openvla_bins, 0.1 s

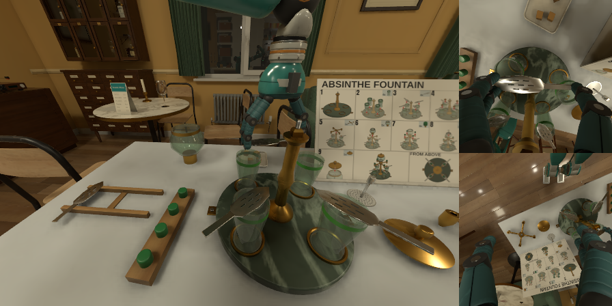R 343 -146 -64, 0 87 50, -91 -21 37, 126, tips 0 -75 146, 12 74 147, -12 74 147. L 99 -35 346, 0 87 50, 97 -11 20, 116, tips 0 68 146, 12 -65 147, -12 -65 147. Base. Head 25 30. Camera 301, 0 -87 -50

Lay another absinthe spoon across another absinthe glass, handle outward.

128 128 128 128 128 128 255 128 128 128 128 128 128 128 128 128 145 127 127 128 111 117 204 128 128 128 128 128 128 128 128 128 128 128 128 128 128
